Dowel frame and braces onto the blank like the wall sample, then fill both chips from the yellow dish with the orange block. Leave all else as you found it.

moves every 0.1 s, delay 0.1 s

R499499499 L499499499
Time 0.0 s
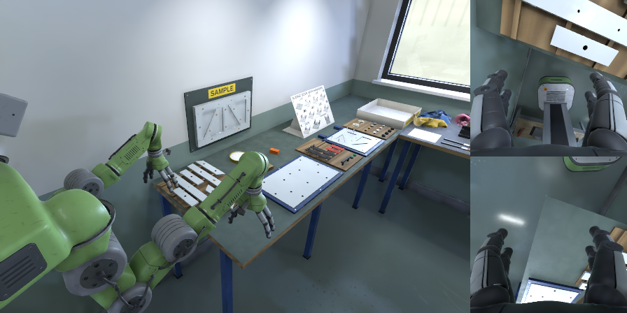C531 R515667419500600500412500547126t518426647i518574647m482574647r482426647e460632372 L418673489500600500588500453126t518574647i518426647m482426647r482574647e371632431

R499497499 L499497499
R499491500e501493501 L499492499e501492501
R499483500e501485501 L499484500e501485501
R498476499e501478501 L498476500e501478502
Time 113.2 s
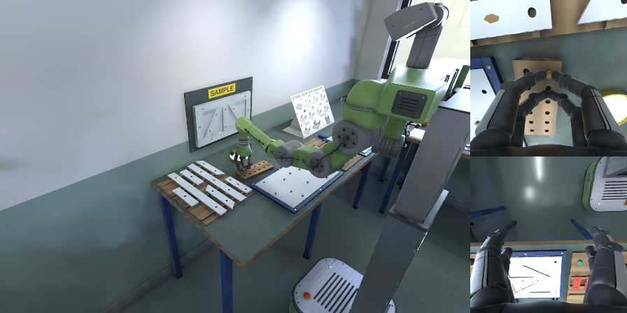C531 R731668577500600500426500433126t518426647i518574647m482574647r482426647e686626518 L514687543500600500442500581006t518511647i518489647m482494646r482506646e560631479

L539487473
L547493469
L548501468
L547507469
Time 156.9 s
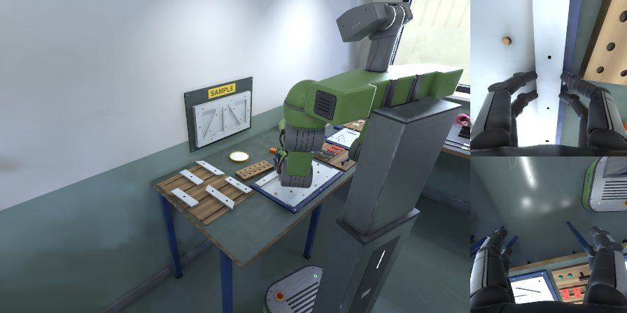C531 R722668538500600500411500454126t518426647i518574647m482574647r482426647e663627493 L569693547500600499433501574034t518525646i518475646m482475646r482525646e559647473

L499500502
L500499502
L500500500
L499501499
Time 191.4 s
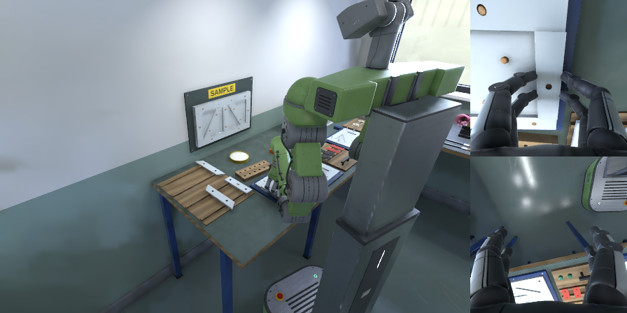C531 R722668538500600500411500454126t518426647i518574647m482574647r482426647e663627494 L551693496501600500426500433034t518525646i518475646m482475646r482525646e553655423

hold
Lt500491497i500514496m500514496r500486496
Lt500501500i500501500m500501500r500499500
Li500499500m500499500r500501500
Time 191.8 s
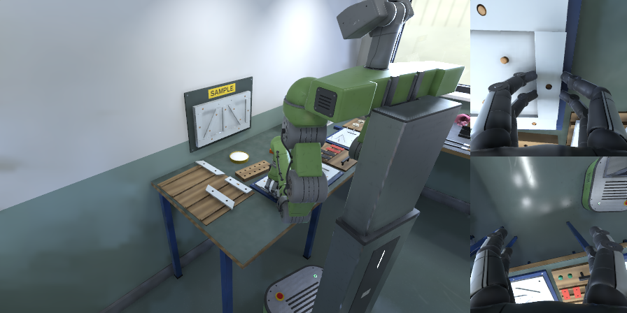C531 R722668538500600500411500454126t518426647i518574647m482574647r482426647e663627494 L551693496501600500426500433035t518527646i518475646m482475646r482526646e553655423

Lt500501500i500499500m500498500r500501500
Lt500501500i500498500m500498500r500501500
Lt500502500i500497500m500497500r500502500
Lt500505500i500494500m500493500r500505500
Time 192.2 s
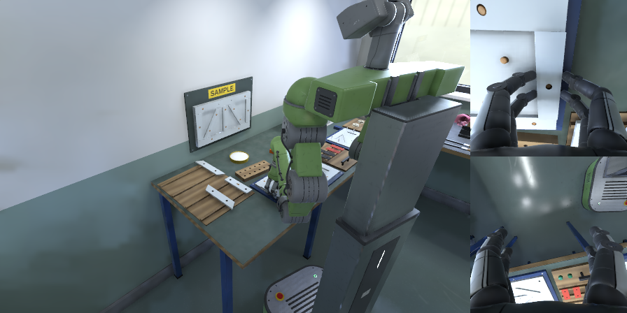C531 R722668538500600500411500454126t518426647i518574647m482574647r482426647e663627494 L551693496501600500426500433039t518528646i518473646m482473646r482528647e553655423

Lt500504500i500493500m500492501r500504500
L500501499i500493500m500492501
hold
Li500499501m500494501
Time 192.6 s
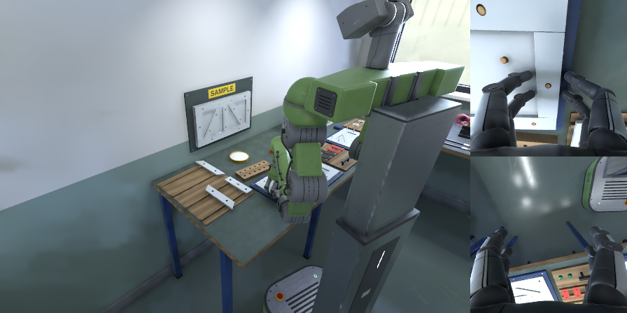C531 R722668538500600500411500454126t518426647i518574647m482574647r482426647e663627494 L551693496501600500426500433050t518532646i518466646m482468646r482532647e553655423

Li500501501
Li500502500m500495501
Li500502500
hold
L499495499
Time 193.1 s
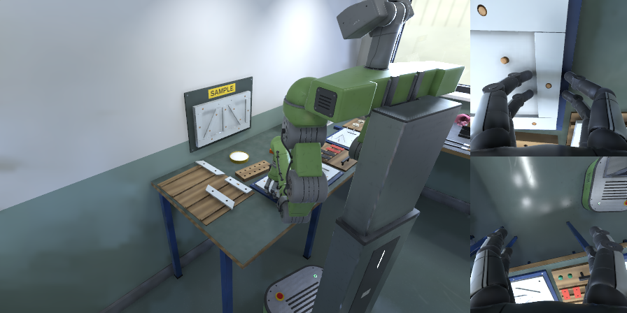C531 R722668538500600500411500454126t518426647i518574647m482574647r482426647e663627494 L552693496501600500426500433049t518532646i518467647m482466646r482532647e553655423

L499484499m500498501
L491477505m500501500
L478477513m500503500
L466484522m500503499
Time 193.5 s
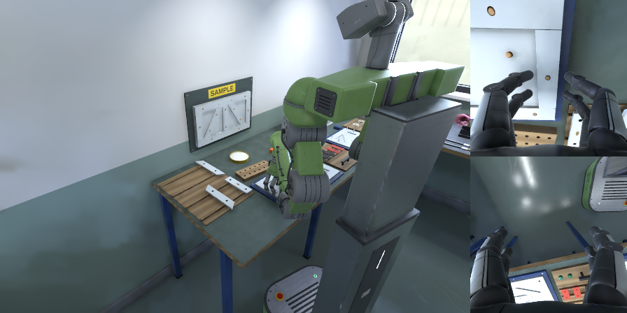C531 R722668538500600500411500454126t518426647i518574647m482574647r482426647e663627494 L548685498501600499426500433048t518532646i518468647m482465647r482532647e553649427

L458491527
L455497529500499501500
L454499529m500501500
L454499529
